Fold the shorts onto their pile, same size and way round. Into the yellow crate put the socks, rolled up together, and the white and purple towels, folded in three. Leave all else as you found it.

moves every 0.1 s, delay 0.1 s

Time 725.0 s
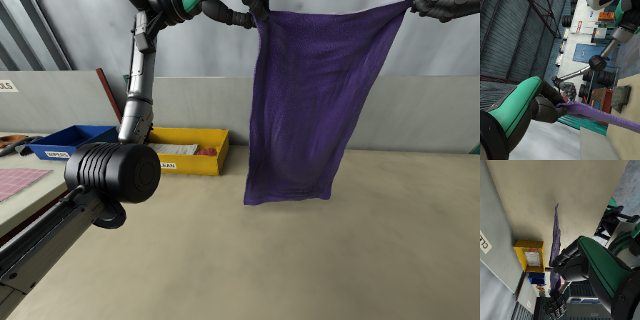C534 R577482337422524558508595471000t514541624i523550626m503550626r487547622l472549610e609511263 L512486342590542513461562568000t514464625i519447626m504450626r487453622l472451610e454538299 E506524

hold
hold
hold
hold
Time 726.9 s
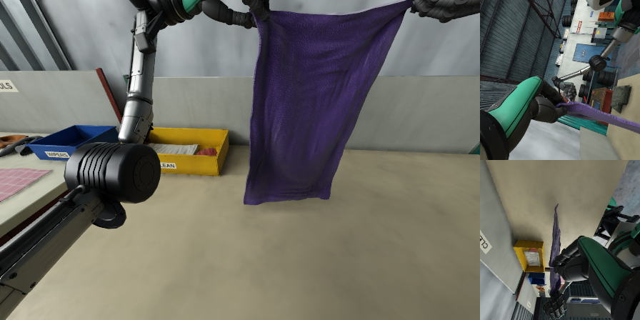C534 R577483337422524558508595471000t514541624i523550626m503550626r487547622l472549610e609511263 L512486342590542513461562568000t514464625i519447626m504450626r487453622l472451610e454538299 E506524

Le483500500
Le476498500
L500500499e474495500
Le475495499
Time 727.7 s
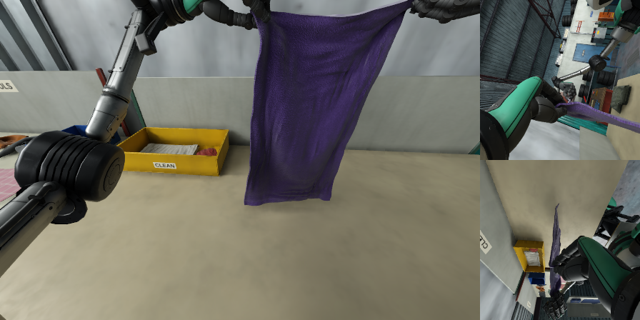C534 R577483337422524558508595471000t514541624i523550626m503550626r487547622l472549610e609511263 L512486342590542513461562568000t514464625i519447626m504450626r487453622l472451610e439534299 E506524

L500500499e481485496
Le484486496
hold
hold
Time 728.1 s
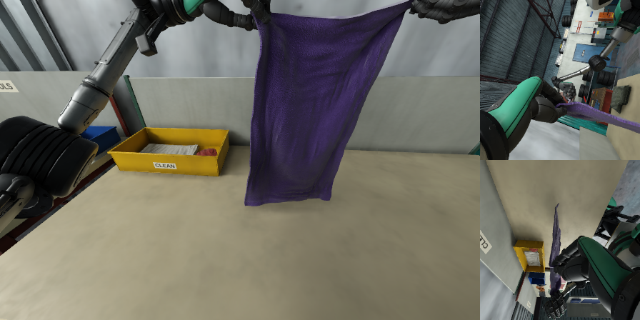C534 R577483337422524558508595471000t514541624i523550626m503550626r487547622l472549610e609511263 L512486342590542513461562568000t514464625i519447626m504450626r488453622l472451610e431529297 E506524

hold
hold
hold
R500504498 L500505498
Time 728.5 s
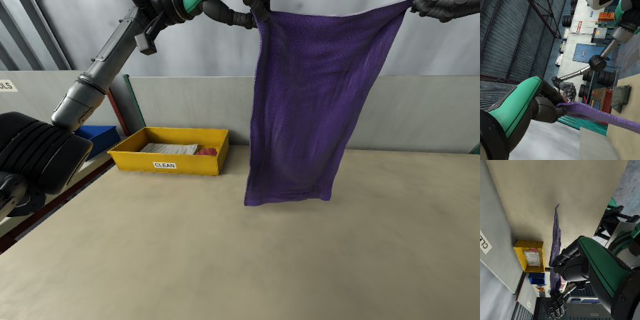C535 R577482337422524558508595471000t514541624i523550626m503550626r487547622l472549610e608511263 L512486342590542513461562568000t514464625i519447626m504450626r488453622l472451610e430528297 E506524

R500509497e509507494 L500510497
R500514495500499500500e514509489 L499514496501500500500e496518500
R500516491e516509485 L498515492e496524499
R500517484499498500500e518510482 L498517486e493528498
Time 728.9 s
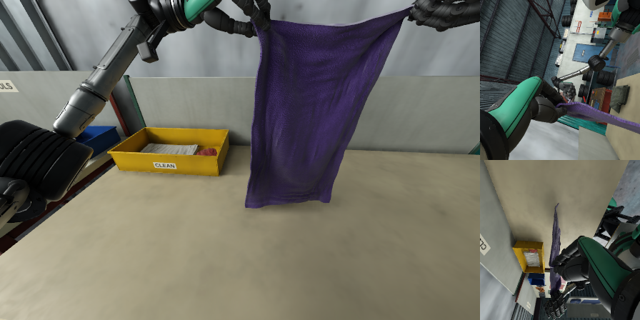C534 R577486336422524557508596471000t514541624i523550626m503550626r487547622l472549610e612513261 L512490341590542514461561569000t514464625i519447626m504450626r488453622l472451610e429532296 E506524

R499515479499497500500e518509479 L497515480500500499500
R498514475499496500500e518507476 L497514475
R498514474498496500500e516506476 L497514473
R498514476498496499500e514506476 L497514474499500500500
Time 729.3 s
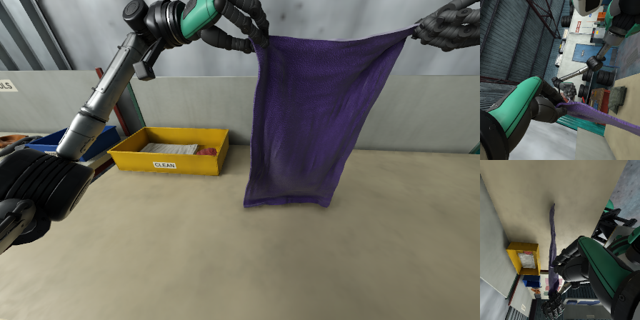C535 R577492328420524555509595471000t514541624i523550626m503550626r487547622l472549610e619517253 L511496334590541514461561569000t514464625i519447626m504450626r487453622l472451610e424542295 E506524

R499517478498496499500 L498518477
R499517479498496499500 L498517479498501500500
R499518480497496499500 L498519480498501501500
R499518480498495499500 L498519480498501501500
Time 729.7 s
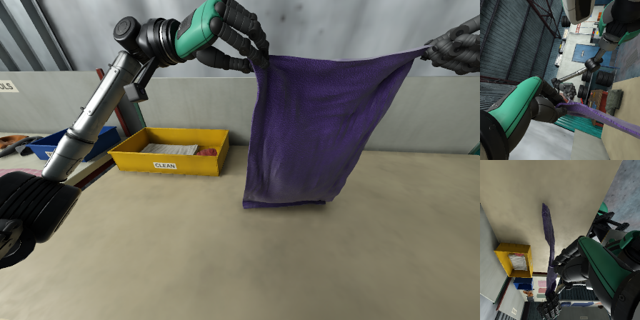C534 R576499319417526550511594469000t514541624i523550626m503550626r487547622l472549610e625520244 L510503325590542514461562568000t514464625i519447626m504450626r488453622l472451610e417550291 E506524

R499518480498495500500 L498518480498500500500
R499519480498496500500 L498519479498500500500
R498519481498496499500 L498519480498499501500
R498519481498496499500 L498519480498497501500
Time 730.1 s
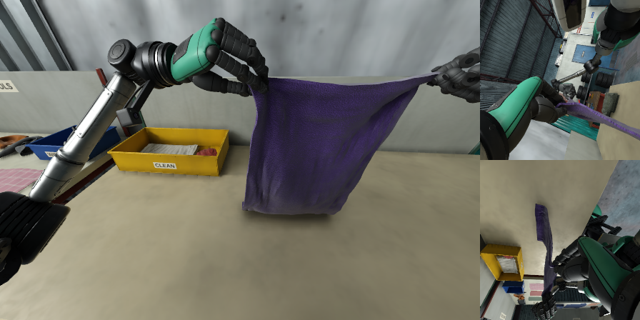C534 R575507311415528544514593467000t514541624i523550626m503550626r487547622l472549610e628525237 L510511317590543512460564566000t514464625i519447626m504450626r488453622l472451610e411557286 E506524

R499519482498496499500 L498520481498496501500e480508482
R499520482498496499500 L498521481498497502500e480506482
R499520482498495499500 L498520481498497502500
R499519484498496499500 L499519483499497501500
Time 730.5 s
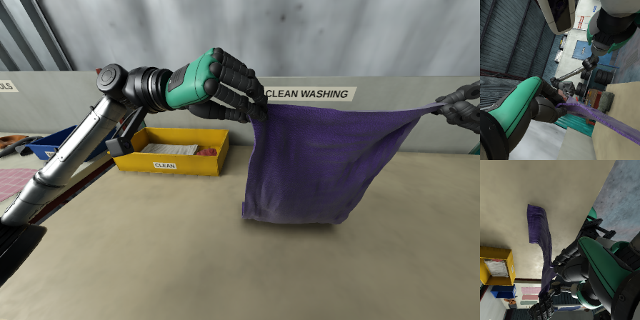C534 R575515303413530539517592466000t514541624i523550626m503550626r487547622l472549610e630528230 L509519309588545515456565562000t514464625i519447626m504450626r488453622l472451610e404560279 E506524

R499517486498497499500 L499517485499497501500
R499514489499497499500 L499514489499498501500
R499510492499498500500 L499510492499498501500
R500505496499499500500 L499505496
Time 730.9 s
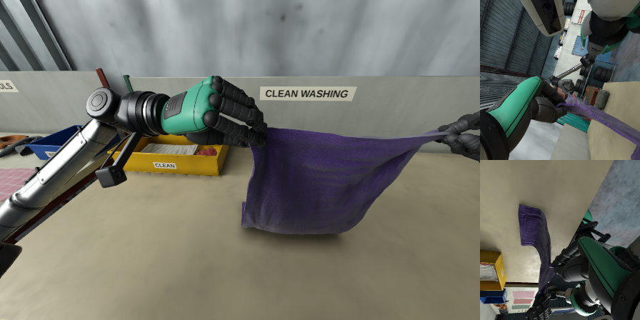C534 R574523297412532534520592465000t514541624i523550626m503550626r487547622l472549610e631530223 L508526303587546518453565559000t514464625i519447626m504450626r487453622l472451610e398563272 E506524

hold
L500500500
hold
hold
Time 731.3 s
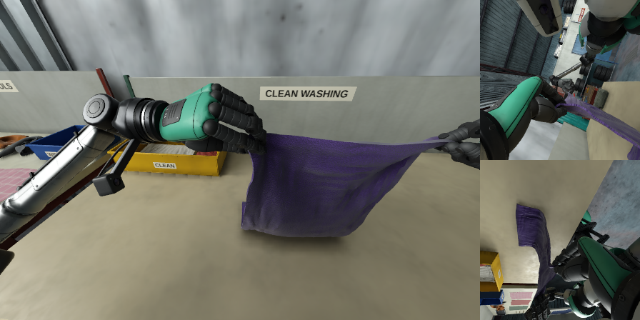C534 R574524296411533533520591464000t514541624i523550626m503550626r487547622l472549610e632530222 L508528302586547519452565559000t514464625i519447626m504450626r487453622l472451610e397563271 E506524

hold
hold
hold
hold
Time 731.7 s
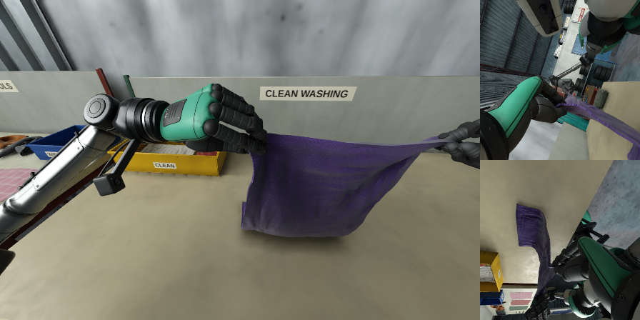C534 R574524296411533533520591464000t514541624i523550626m503550626r487547622l472549610e632530222 L508528302586547519452565559000t514464625i519447626m504450626r487453622l472451610e397563271 E506524

hold
hold
hold
hold
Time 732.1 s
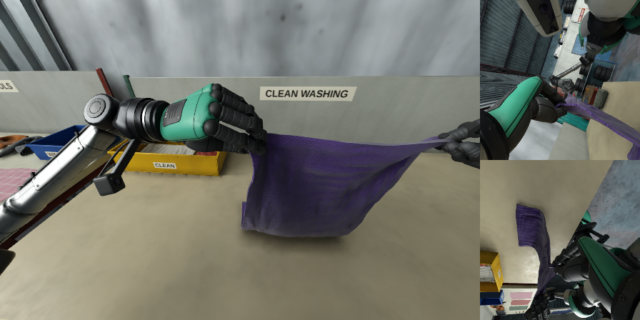C534 R574524296411533533520591464000t514541624i523550626m503550626r487547622l472549610e632530222 L508528302586547519452565559000t514464625i519447626m504450626r487453622l472451610e397563271 E506524

R500500504 L500500504499499501500
R500500510499501499500 L501500510498498502500
R501501517498503499500 L502500517497497503500
R502503522497504499500 L503501521496496504500e502490508
R502504525496504498500 L503502525495494505500
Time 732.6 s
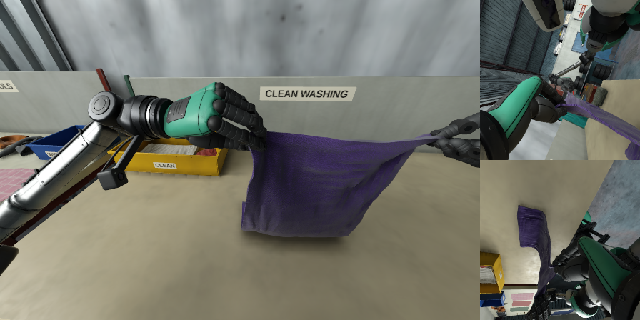C534 R574524300412534534520590463000t514541624i523550626m503550626r487547622l472549610e631530226 L509528306585549520449565556000t514464625i519447626m504450626r488453622l472451610e398562273 E506524

R502505526496504498500 L503503526494494506500
R501506526496505498500 L503505526494494506500
R502508525496505498500 L503506526495494506500
R502508524496505498500e495495517 L503507525495493505500
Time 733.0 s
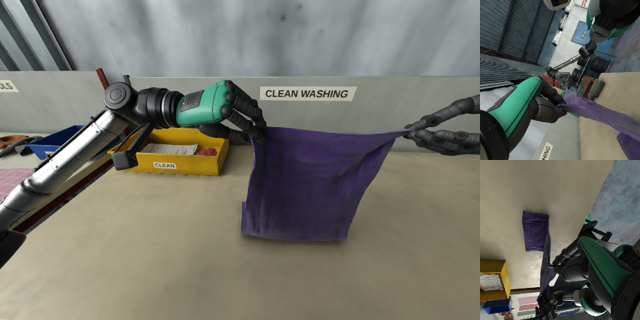C534 R575526310415538537520588456000t514541624i523550626m503550626r487547622l472549610e629529235 L510530316579557522440565546000t514464625i519447626m504450626r487453622l472451610e400558277 E506524

R502509523496505498500 L503508523494494505500
R501509521497505498500 L503508521494494505500
R501511520497505498500 L502509521495494505500
R501512520497504499500 L502511520495493504500
